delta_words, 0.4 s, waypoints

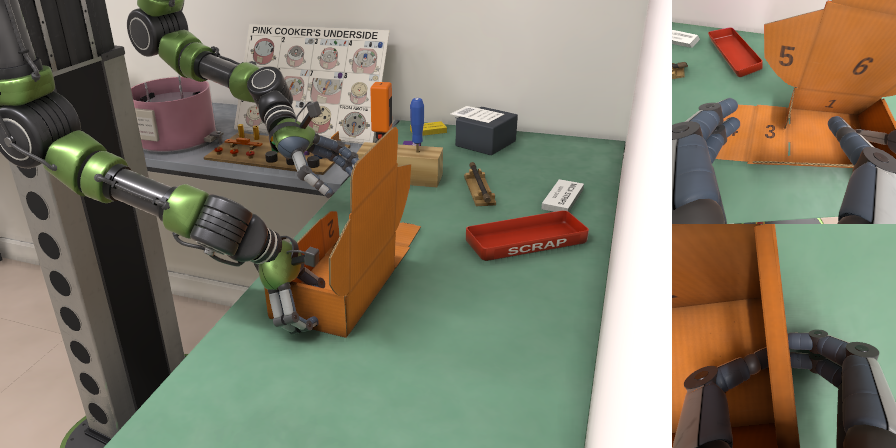R -72 685 913, 41 88 -23, -45 -2 -89, 4, tips 0 -11 128, 12 10 130, -12 10 131. L -19 537 1154, 73 56 -39, -45 -5 -89, 99, tips 0 59 145, 12 -58 146, -12 -57 146. Base. Camera 696, -2 48 88, 100 5 0

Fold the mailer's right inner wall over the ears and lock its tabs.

R left 1 down 10 tipnear 1 tipright 2 close 4t500506496i500492496m500493496 L left 24 down 73 away 89 tipaway 21 ccw 5 tipleft 32 open 1t500500500i500500500m500500500 B500500500
